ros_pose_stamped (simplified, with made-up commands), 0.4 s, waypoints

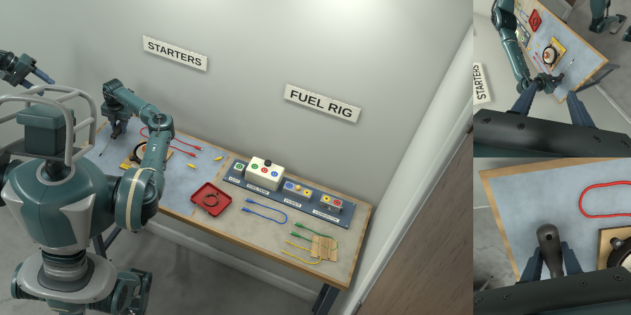R 552 21 38, 0 -1 -100, -17 -99 1, 33. L 416 206 323, 12 -70 -70, -12 69 -71, 55. Base. Camera -752 -524 1387, 68 3 -73, 14 -99 9
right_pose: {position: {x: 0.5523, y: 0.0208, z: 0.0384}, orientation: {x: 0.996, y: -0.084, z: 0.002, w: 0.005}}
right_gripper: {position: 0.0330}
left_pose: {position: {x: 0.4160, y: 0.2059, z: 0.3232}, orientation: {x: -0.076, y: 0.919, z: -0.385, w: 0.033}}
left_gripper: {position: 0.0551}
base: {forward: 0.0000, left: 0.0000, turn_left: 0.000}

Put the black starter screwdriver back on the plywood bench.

right_pose: {position: {x: 0.5522, y: 0.0208, z: 0.0351}, orientation: {x: 0.996, y: -0.085, z: 0.002, w: 0.004}}
right_gripper: {position: 0.0003}
left_pose: {position: {x: 0.4160, y: 0.2060, z: 0.3230}, orientation: {x: -0.076, y: 0.919, z: -0.385, w: 0.033}}
